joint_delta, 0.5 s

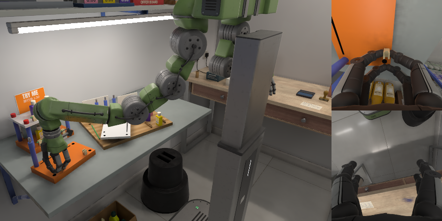R joints 100 -22 84 48 125 141 39, 10 -591 127, 0 0 -100, 97 -24 0, 126, tips 18 -74 147, 18 74 147, -18 74 147, -18 -74 147. L joints 57 22 23 59 134 127 89, 360 638 51, 0 4 -100, -98 -21 -1, 6, tips 18 10 146, 18 -12 146, -18 -5 145, -18 5 145. Torso joints 828. Base. Camera -438 958 677, 57 -70 -44, -77 -64 2

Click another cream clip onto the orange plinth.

R500499501501500501500500m500500500r500500500 L500501489499511483513494t500474485i500537476m500532478r500468478 B500500500
